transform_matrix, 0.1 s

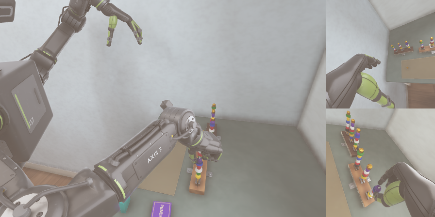R 597 -224 129, -3 17 -99, 99 17 0, 11, tips 15 28 124, 15 64 125, 6 44 73, -10 40 64, -21 39 58. L 425 141 438, 0 0 -100, -100 0 0, 96, tips 15 12 123, 21 -106 124, 4 -106 125, -13 -107 122, -28 -104 102. Base. Camera 393 -632 544, 19 86 -47, 97 -24 -4
right matrix: -0.166 0.986 -0.032 0.597 0.971 0.169 0.169 -0.224 0.172 -0.003 -0.985 0.129; gripper: 0.011; thumb: 0.015 0.028 0.124; index: 0.015 0.064 0.125; middle: 0.006 0.044 0.073; ring: -0.010 0.040 0.064; little: -0.021 0.039 0.058
left matrix: 0.001 -1.000 -0.002 0.425 -1.000 -0.001 0.000 0.141 0.000 0.002 -1.000 0.438; gripper: 0.096; thumb: 0.015 0.012 0.123; index: 0.021 -0.106 0.124; middle: 0.004 -0.106 0.125; ring: -0.013 -0.107 0.122; little: -0.028 -0.104 0.102
base: 0.000 0.000 0.000

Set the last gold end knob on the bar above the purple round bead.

right matrix: -0.166 0.986 -0.032 0.597 0.971 0.169 0.169 -0.224 0.172 -0.003 -0.985 0.131; index: 0.015 0.065 0.125; middle: 0.006 0.044 0.074; ring: -0.010 0.040 0.066; little: -0.021 0.039 0.060
left matrix: 0.001 -1.000 -0.002 0.425 -1.000 -0.001 -0.001 0.141 0.001 0.002 -1.000 0.438
